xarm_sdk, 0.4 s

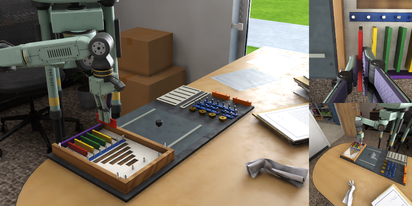R 594 63 105, 0 0 -100, 62 -78 0, 5. Base. Camera 1732 -3 668, -89 18 -42, 21 98 -1
arm.set_servo_cartesian([594.4, 62.8, 104.9, 179.8, 0.0, 38.4])
arm.set_gripper_position(34)
base.move(0.0, 0.0, 0.0)

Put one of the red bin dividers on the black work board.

arm.set_servo_cartesian([586.0, 122.0, 111.5, 179.8, 0.0, 38.4])
arm.set_gripper_position(0)
base.move(0.1, 0.0, 0.0)
